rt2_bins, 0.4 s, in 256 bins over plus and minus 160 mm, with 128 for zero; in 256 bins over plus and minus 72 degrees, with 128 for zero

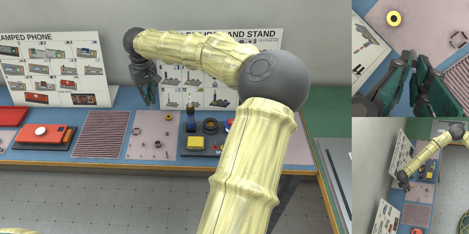R 703 266 90, -1 0 -100, -85 53 1, 10. Camera 181 -227 755, 54 39 -74, 52 -85 -7

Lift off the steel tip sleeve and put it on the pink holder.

0 128 131 111 127 128 128 255
